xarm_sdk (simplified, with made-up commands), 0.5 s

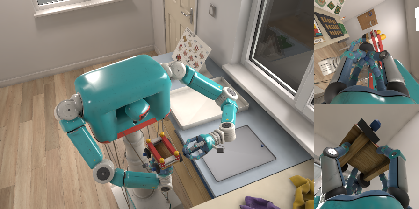R 385 0 363, 0 0 100, 100 0 0, 93, tips 0 -53 123, 39 0 123, 0 53 123, -42 0 123. L 426 90 368, 0 -100 0, 39 0 92, 8, tips 0 11 122, 11 0 122, 0 -11 122, -10 0 122. Base. Camera 919 -254 1203, -66 31 -68, 48 88 -6
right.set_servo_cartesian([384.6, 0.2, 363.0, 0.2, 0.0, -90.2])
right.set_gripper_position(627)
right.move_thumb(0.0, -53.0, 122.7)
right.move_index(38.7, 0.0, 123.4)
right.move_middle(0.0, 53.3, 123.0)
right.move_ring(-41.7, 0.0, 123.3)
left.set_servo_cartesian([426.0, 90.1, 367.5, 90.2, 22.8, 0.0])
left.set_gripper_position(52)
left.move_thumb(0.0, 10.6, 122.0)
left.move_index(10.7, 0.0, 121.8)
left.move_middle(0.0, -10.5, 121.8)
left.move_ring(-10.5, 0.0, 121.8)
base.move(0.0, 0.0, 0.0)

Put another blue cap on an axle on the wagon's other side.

right.set_servo_cartesian([384.6, 0.1, 363.4, 0.2, 0.0, -90.2])
right.set_gripper_position(529)
right.move_thumb(0.0, -12.2, 111.8)
right.move_index(-10.3, 0.0, 92.4)
right.move_middle(5.0, -1.7, 102.9)
right.move_ring(6.3, 0.0, 98.3)
left.set_servo_cartesian([426.5, 72.5, 366.7, 89.7, 22.6, -0.1])
left.set_gripper_position(0)
left.move_thumb(0.0, -0.9, 115.5)
left.move_index(-5.3, 1.0, 111.9)
left.move_middle(0.0, 4.9, 112.3)
left.move_ring(5.6, 1.0, 112.8)
base.move(-0.1, 0.1, 0.0)
